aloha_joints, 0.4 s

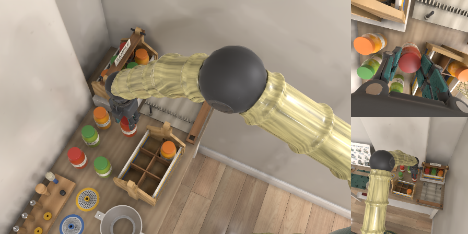R joints 121 -8 -9 86 20 -37 78, 845 -219 929, 0 0 -100, -100 2 0, 45. Torso joints 741. Camera 497 171 2003, 17 -40 -90, -89 -46 4
[2.109, -0.143, -0.159, 1.493, 0.345, -0.649, 1.354, 0.40, 0.741]

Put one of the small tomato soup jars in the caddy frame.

[2.278, -0.159, -0.129, 1.722, 0.358, -0.594, 1.327, 0.31, 0.741]
